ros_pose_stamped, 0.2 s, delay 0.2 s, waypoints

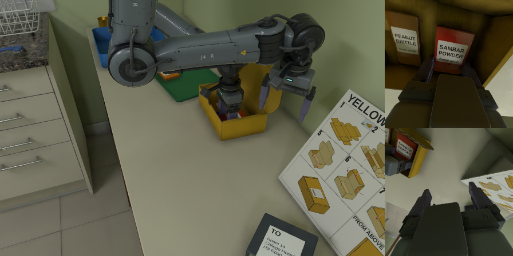R 335 -253 999, 1 9 -100, 69 -72 -6, 94. L 279 -46 831, 0 0 -100, -3 -100 0, 69. Base. Camera -82 -796 1461, 23 74 -63, 95 -31 -1
right_pose: {position: {x: 0.3351, y: -0.2528, z: 0.9986}, orientation: {x: -0.928, y: -0.369, z: -0.019, w: 0.041}}
right_gripper: {position: 0.0940}
left_pose: {position: {x: 0.2791, y: -0.0460, z: 0.8308}, orientation: {x: -1.000, y: 0.013, z: 0.000, w: 0.001}}
left_gripper: {position: 0.0691}
base: {forward: 0.0000, left: 0.0000, turn_left: 0.000}

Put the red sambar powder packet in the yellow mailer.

right_pose: {position: {x: 0.3361, y: -0.2525, z: 0.9978}, orientation: {x: -0.930, y: -0.366, z: -0.020, w: 0.038}}
left_pose: {position: {x: 0.2788, y: -0.0456, z: 0.8309}, orientation: {x: -1.000, y: 0.016, z: 0.002, w: -0.002}}
left_gripper: {position: 0.0791}
base: {forward: -0.0001, left: -0.0002, turn_left: 0.000}
